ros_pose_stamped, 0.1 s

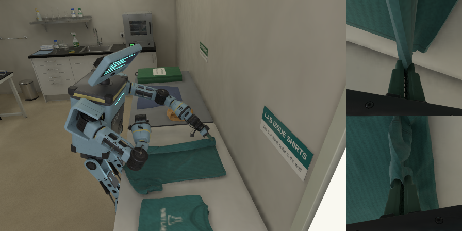R 256 -22 123, -1 12 -99, -16 98 12, 3. L 725 145 62, 67 -4 -74, -13 98 -16, 4. Base. Camera 601 -1210 1042, -10 86 -50, 99 10 -3
right_pose: {position: {x: 0.2556, y: -0.0225, z: 0.1234}, orientation: {x: 0.079, y: -0.995, z: -0.058, w: 0.001}}
right_gripper: {position: 0.0032}
left_pose: {position: {x: 0.7247, y: 0.1450, z: 0.0618}, orientation: {x: -0.089, y: 0.928, z: -0.054, w: 0.358}}
left_gripper: {position: 0.0038}
base: {forward: 0.0000, left: 0.0000, turn_left: 0.000}

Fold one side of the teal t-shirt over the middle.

right_pose: {position: {x: 0.2532, y: -0.0074, z: 0.1374}, orientation: {x: 0.148, y: -0.986, z: -0.074, w: -0.001}}
right_gripper: {position: 0.0029}
left_pose: {position: {x: 0.7240, y: 0.1494, z: 0.0669}, orientation: {x: -0.088, y: 0.930, z: -0.051, w: 0.354}}
left_gripper: {position: 0.0060}
base: {forward: 0.0000, left: 0.0002, turn_left: 0.000}
